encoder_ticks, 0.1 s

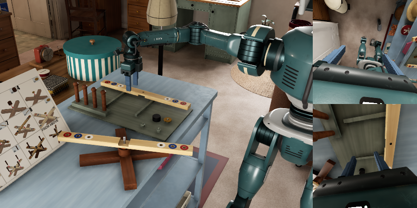R joints 102 117 -99 85 -95 91 -132, 179 -686 970, 0 1 -100, -98 -19 0, 53. L joints 152 41 -110 110 140 -98 64, 316 157 1264, 0 0 -100, 0 -100 0, 110. Torso joints 429. Base. Camera 1158 112 1604, -72 -49 -50, -57 82 2
3207,3376,918,3017,967,3082,543,53,3772,2510,798,3294,3636,938,2775,110,429,0,0,2048

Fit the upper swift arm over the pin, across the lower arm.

3193,3419,937,2973,960,3080,483,53,3772,2510,798,3294,3636,938,2775,110,429,0,0,2048
